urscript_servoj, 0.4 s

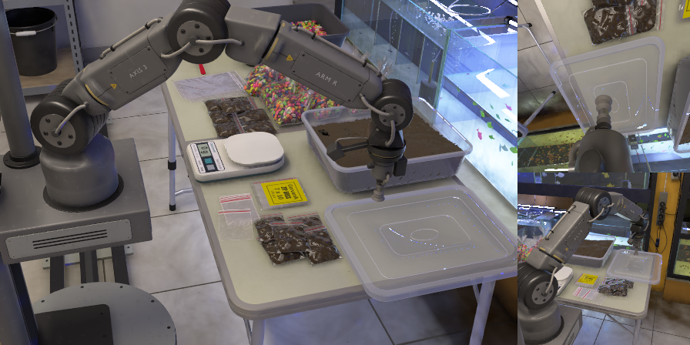R joints 27 47 3 70 -3 64 -23, 600 -247 131, -1 0 -100, 0 100 0, 40. Torso joints 283. Base. Camera 118 -1134 850, 22 80 -56, 96 -26 1
servoj([0.4627, 0.8173, 0.0581, 1.2166, -0.0477, 1.1152, -0.4008])
rq_move(0)
set_torso([0.283])
set_base([0.000, 0.000, 0.0000])

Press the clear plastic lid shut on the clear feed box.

servoj([0.3811, 1.1182, 0.0559, 0.8008, -0.0532, 1.2233, -0.3385])
